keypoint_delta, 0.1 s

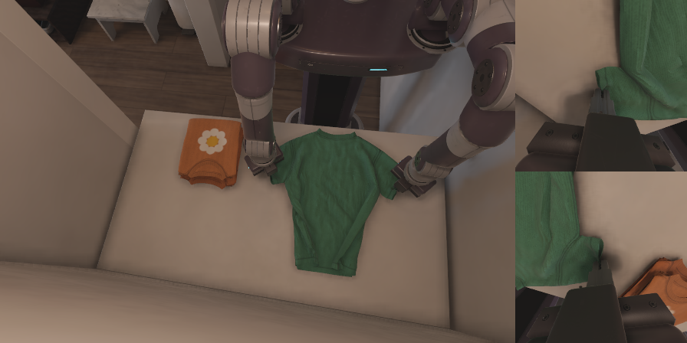R -55 880 330, 1 100 9, -88 5 -47, 3. L 327 902 270, 1 100 6, -62 -4 79, 3. Base. Camera 916, -9 94 34, 100 9 0

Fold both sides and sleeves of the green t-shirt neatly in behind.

R501488500504500502495501500 L500501500497501505503501498 B500500500
